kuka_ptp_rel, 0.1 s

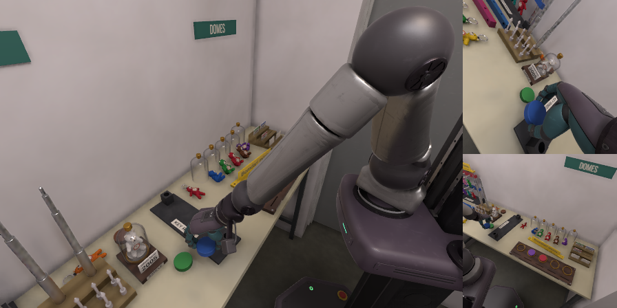R joints -48 41 -29 117 21 -7 4, 508 145 948, 1 -12 -99, 100 6 1, 51, tips 15 13 124, 24 78 125, 6 79 125, -10 42 58, -22 41 52. Torso joints 777. Base. Camera 346 510 1499, 19 -82 -54, -97 -23 0

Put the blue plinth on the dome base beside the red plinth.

PTP_REL {A1 4.22, A2 -1.58, A3 1.76, A4 2.63, A5 -2.54, A6 -2.36, A7 -0.12}
GRIP(35.7)
